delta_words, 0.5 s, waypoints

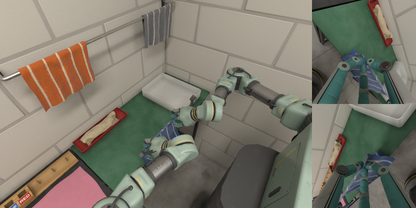R 70 654 527, -54 72 43, 57 69 -45, 0, tips 0 -8 147, 6 4 148, -2 2 145. L -55 654 369, -55 72 42, -57 -69 45, 0, tips 0 8 148, 6 -4 147, -5 -4 148. Base. Camera 1625, -2 72 70, 100 3 0

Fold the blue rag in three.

R left 26 down 40 away 21 tipnear 1 tipright 1 open 49t500533475i461478459m533480465 L left 27 down 42 away 19 tipnear 1 tipright 1 open 51t500466474i460523459m538523460 B500500500
